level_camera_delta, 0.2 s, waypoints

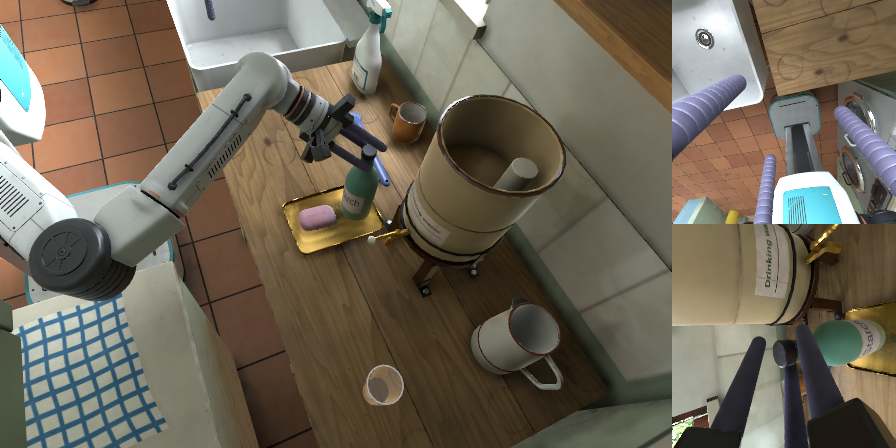R 125 613 505, 84 53 -15, -41 42 -81, 43. L -245 556 876, 0 100 0, 39 0 -92, 116. Camera 849, 8 87 49, 100 -9 0

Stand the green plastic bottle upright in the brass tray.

R498502499500499500490 L499499499
